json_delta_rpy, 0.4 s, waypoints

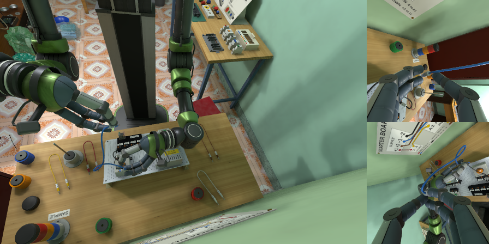R 532 16 455, 14 69 -71, -13 -70 -70, 0, tips 0 -8 145, 12 8 146, -12 1 145. L 576 22 247, 45 -79 -41, -18 -53 83, 16, tips 0 18 145, 12 -16 146, -12 -16 146. Base. Camera 733 119 801, -49 16 -86, 9 99 13

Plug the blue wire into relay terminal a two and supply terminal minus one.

{"right": {"position": {"x": 0.1, "y": 0.1, "z": 0.0}, "thumb": {"thumb_x": 0.0, "thumb_y": 4.9, "thumb_z": -2.0}, "index": {"index_x": 0.0, "index_y": -8.7, "index_z": -3.6}, "middle": {"middle_x": 0.0, "middle_y": -0.7, "middle_z": -0.4}}, "left": {"position": {"x": -0.8, "y": -1.5, "z": -2.2}, "rotation": {"roll": -0.5, "pitch": 0.6, "yaw": 0.6}, "thumb": {"thumb_x": 0.0, "thumb_y": -0.1, "thumb_z": 0.4}, "index": {"index_x": 0.0, "index_y": -0.2, "index_z": 0.2}, "middle": {"middle_x": 0.0, "middle_y": -0.2, "middle_z": 0.3}}, "base": {"forward": 0.1, "left": 0.0, "turn_left": 0.0}}
